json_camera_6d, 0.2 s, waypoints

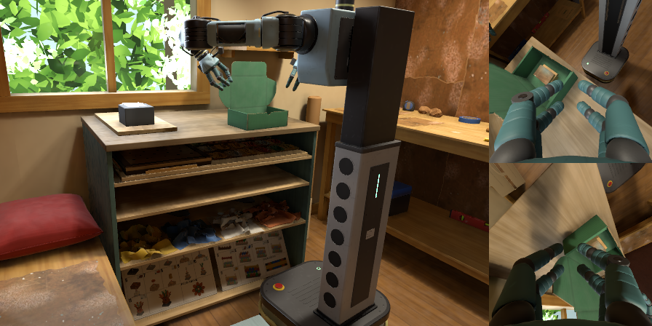R 226 -368 1758, -41 90 14, -5 13 -99, 19, tips 19 -18 131, 19 18 131, -19 18 131, -19 -18 131. L -79 -327 1507, 62 73 29, -28 55 -78, 20, tips 19 18 131, 19 -18 131, -19 -18 131, -19 18 131. Base. Camera 1180, 4 -96 -29
{"right": {"position": [0.226, -0.368, 1.758], "rotation": [0.909, 0.416, 0.014, -0.046, 0.134, -0.990], "gripper": 0.019, "thumb": [0.019, -0.018, 0.131], "index": [0.019, 0.018, 0.131], "middle": [-0.019, 0.018, 0.131], "ring": [-0.019, -0.018, 0.131]}, "left": {"position": [-0.079, -0.327, 1.507], "rotation": [0.729, -0.406, -0.551, -0.283, 0.554, -0.783], "gripper": 0.020, "thumb": [0.019, 0.018, 0.131], "index": [0.019, -0.018, 0.131], "middle": [-0.019, -0.018, 0.131], "ring": [-0.019, 0.018, 0.131]}, "base": [0.000, 0.000, 0.000]}

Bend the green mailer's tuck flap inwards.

{"right": {"position": [0.194, -0.399, 1.782], "rotation": [0.778, 0.482, 0.402, 0.353, 0.194, -0.915], "gripper": 0.020, "thumb": [0.019, -0.018, 0.132], "index": [0.019, 0.018, 0.132], "middle": [-0.019, 0.018, 0.131], "ring": [-0.019, -0.018, 0.131]}, "left": {"position": [-0.083, -0.361, 1.538], "rotation": [0.585, -0.685, -0.434, 0.049, 0.565, -0.824], "gripper": 0.020, "thumb": [0.019, 0.018, 0.131], "index": [0.019, -0.018, 0.131], "middle": [-0.019, -0.018, 0.131], "ring": [-0.019, 0.018, 0.131]}, "base": [0.000, 0.000, 0.000]}
